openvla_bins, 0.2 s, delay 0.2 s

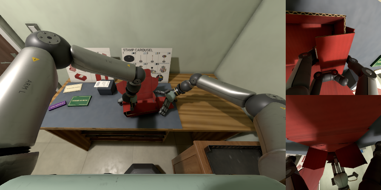R 104 56 715, -78 49 39, 13 73 -67, 126, tips 0 -101 126, 23 103 129, 0 102 129, -23 102 129. L -112 67 680, -28 51 81, -95 -3 -31, 56, tips 0 40 144, 23 -30 152, 0 -34 143, -23 22 98. Base. Head 0 48. Camera 611, 0 -67 -75

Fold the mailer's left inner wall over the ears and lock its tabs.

127 128 130 127 126 127 255 128 128 128 128 128 128 128 128 128 128 128 128 128 128 128 128 128 128 113 128 128 128 128 128 128 128 128 128 128 129 127 128 128 128 128 128
